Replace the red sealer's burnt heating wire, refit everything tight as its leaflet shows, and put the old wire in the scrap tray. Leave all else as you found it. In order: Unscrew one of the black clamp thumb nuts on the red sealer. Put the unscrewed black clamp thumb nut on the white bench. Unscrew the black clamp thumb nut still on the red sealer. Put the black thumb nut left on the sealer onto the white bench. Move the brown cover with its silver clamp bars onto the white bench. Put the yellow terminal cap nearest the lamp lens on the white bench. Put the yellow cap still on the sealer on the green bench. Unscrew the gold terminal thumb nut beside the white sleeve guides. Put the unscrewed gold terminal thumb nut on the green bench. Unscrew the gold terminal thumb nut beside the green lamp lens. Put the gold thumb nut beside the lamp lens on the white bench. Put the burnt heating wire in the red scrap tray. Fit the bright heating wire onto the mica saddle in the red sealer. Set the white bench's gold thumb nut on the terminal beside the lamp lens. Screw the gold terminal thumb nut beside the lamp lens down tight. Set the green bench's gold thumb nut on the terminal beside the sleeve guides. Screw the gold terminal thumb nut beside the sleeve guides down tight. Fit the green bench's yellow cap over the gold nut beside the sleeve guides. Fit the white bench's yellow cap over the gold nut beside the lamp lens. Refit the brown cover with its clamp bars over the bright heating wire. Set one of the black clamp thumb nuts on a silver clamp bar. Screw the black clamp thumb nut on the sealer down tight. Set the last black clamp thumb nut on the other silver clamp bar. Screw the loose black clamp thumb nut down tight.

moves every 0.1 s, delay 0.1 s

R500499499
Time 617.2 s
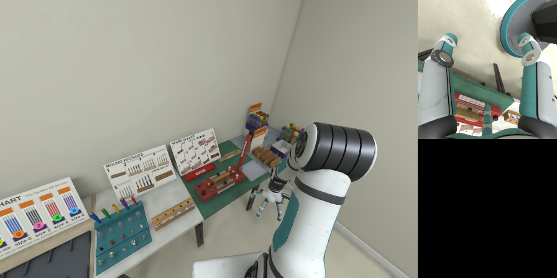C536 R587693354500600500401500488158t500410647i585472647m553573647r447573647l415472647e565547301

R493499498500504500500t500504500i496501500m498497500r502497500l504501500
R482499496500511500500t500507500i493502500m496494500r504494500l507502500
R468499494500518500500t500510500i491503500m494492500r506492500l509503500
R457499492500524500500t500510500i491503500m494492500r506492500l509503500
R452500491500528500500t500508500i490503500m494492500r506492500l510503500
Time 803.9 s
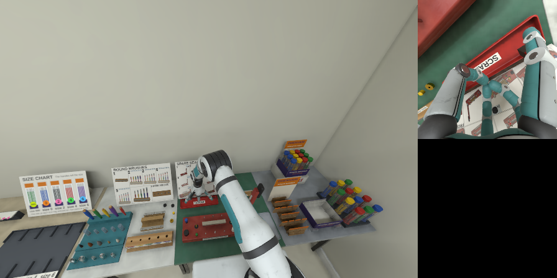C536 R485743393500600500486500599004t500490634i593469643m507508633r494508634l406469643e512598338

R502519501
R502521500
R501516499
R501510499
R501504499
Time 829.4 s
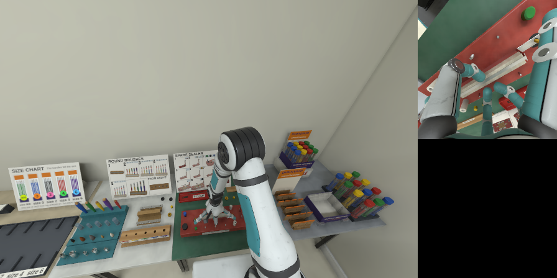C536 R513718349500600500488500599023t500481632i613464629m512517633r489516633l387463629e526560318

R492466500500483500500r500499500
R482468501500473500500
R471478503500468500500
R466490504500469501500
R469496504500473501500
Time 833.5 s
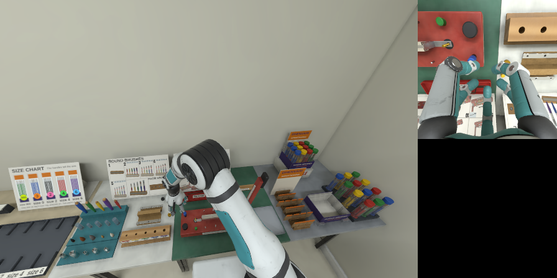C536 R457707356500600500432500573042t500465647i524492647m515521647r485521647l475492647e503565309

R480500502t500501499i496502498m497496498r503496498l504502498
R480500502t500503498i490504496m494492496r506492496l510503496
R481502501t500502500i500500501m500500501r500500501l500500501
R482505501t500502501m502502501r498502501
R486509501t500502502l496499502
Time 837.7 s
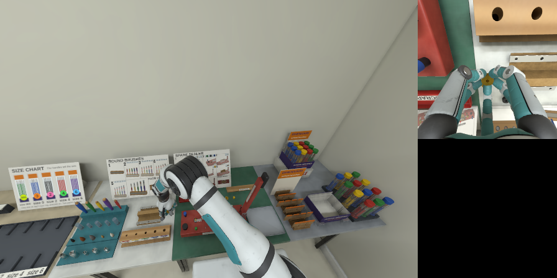C536 R441725358500600500430500572018t500483646i517495646m511514646r490513646l484494646e490585315

R511465497500460501500
R517468495500453500500
R524474493500450500500
R529481491500450500500
R532489490500450500500
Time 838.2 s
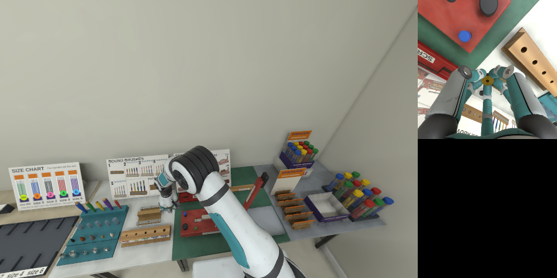C536 R449710356499600500400499499018t500483646i517495646m511514646r490513646l484494646e497571310

R533494489500450500500
R535497489500450499500
R535498489500451499500
R535499489500451500500i484503491m488486490r512486489
R535499490500450500500
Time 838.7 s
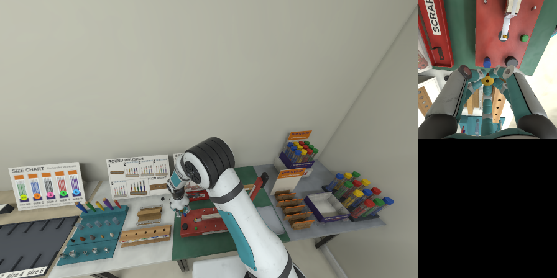C536 R467708351500600499441500420018t500483646i517495646m511514646r490513646l484494646e506562308

R534500490500450500500
R533503489500451500500
R531506490500452499500
R522513493500461499500
R510518497500474500500
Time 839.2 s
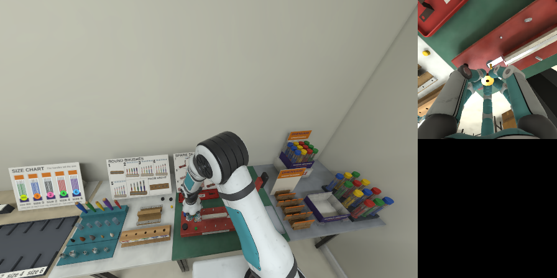C536 R483710346501600500526499403018t500483646i517495646m511514646r491514646l484494646e513558308

R503514498500487500500
R501504499
R501499499500499500500
hold
hold
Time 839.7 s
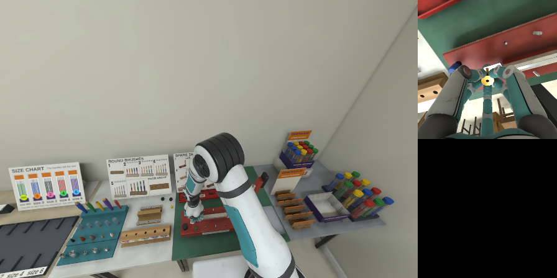C536 R485715346501600499543499409018t500483646i517495646m511514646r491514646l484494646e511560310

R501501499
R501504499
R501506499
R501505499
R501505499i484502491m487487489r511486489l515506491
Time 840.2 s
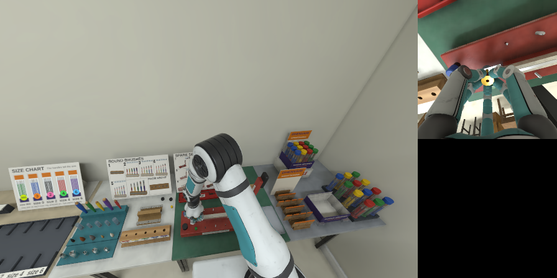C536 R485717345501600499542499409018t500483646i517495646m511514646r491514646l484494646e511562311

R501505499
hold
hold
hold
R501504499
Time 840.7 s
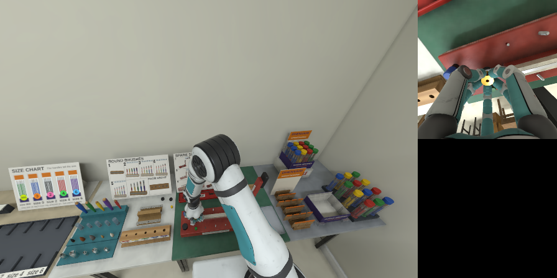C536 R485719345501600499542499409018t500483646i517494646m510514646r491513646l484495646e510563313

R501508499501500500500
R501510500501500499500
R501508499
R501505499
hold
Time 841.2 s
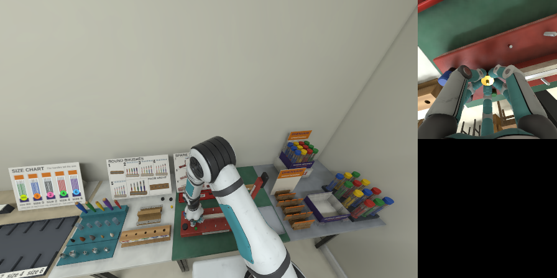C536 R485723345502600500542499409018t500483646i517494646m510514646r491513646l484495646e508566314

hold
Rt500510495i488503494m491490493r508489493l512504494
Rt500503498i496501498m497496498r503496498l504501498
Rt500499500i500499500m500501500r500501500l499500500
Ri500499500
Rt500499500i501500500m500501500r500500499
Ri501500500r500500499l499500500
Rt500498499i502499499m501501499r499501499l498499499
hold
R501498499t500499500r499501500
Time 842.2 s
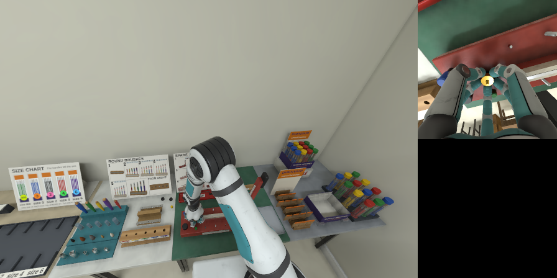C536 R485723345502600500542499409024t500480646i519494646m512516646r489516646l481494646e508566315

R501491499t500499500i500500501
R501484500m500500501r499501501l500500501
R501487500t500499500i500500501l500500501
Rm500500501r499501501l500500501
hold
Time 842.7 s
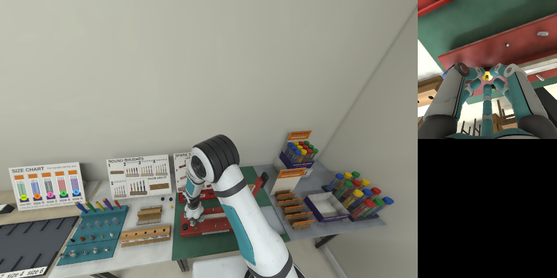C536 R485719346502600500542499409026t500479646i520493646m512517647r488517646l480493646e509563313

hold
Rt500501501i499501500m499498500r501499500l501500500
Rt500504501i495502500m497495500r503496500l504502500
R501499499500501500500t500508500i492503500r505493500l508503500
Rt500506500i495501500m496495500r503496500l509503500
R500499499500501500500t500506500i495502500m496495500r503495500l505501500
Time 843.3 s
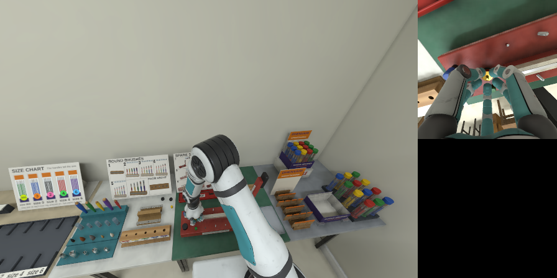C536 R485719346502600500542499409019t500482647i516495647m510514647r490514647l483495647e509563313

R501499499500501501500t500501499i498501499m498498499r501498499l502500499
Rt500504498i494502497m497495497r504494497l505502497
R501499499500501500500t500502500i498500500m499498500r501498500l502501500
R500499499500501500500t500501500i498501499m498498499r502498499l502501499
R501499499500501501500t500503499i496501498m497496498r503496498l504501498
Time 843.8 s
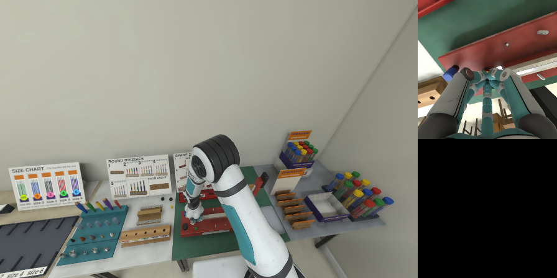C536 R485719345502600500540499408008t500488646i511496646m507509646r493509646l489496646e509563313

Rt500502500i499501500m499499500r501499500l501500500
R501499500t500503499i497501499m498497498r502497498l503501499
R501499500500501500500t500503498i495502498m497495497r503496497l505502498
R501500499t500501500i498500500m499499500r501499500l501500500
R501505499t500501500
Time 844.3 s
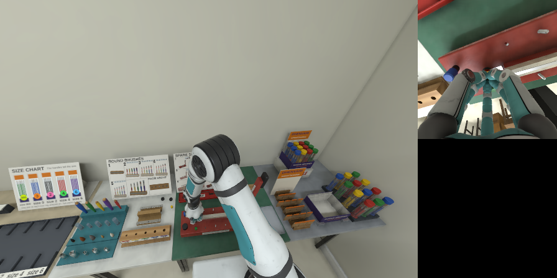C536 R485719346501600500539499408006t500489647i511496647m506509647r493509647l490496646e510563313

R501509499500504501500r501499500
R501508500500522501500
R501508500500542500500i498501499m499499499
R500508500500552500500
R501508499500554500500r501498499
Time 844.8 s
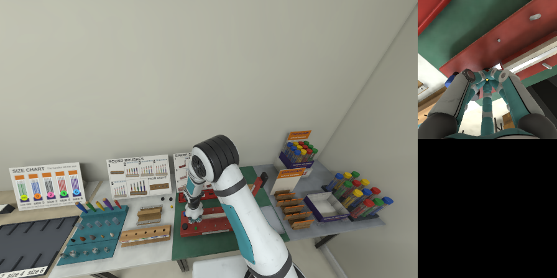C536 R484720346500600499508499400007t500488647i511496647m507509647r493509647l489496647e509564314

R501508499500554500500r501498499
R501508499500554500500i497502499
R501507499500554500500l501501500
R501507499500554500500m498499499
R501507499500554500500i496503499r502498499
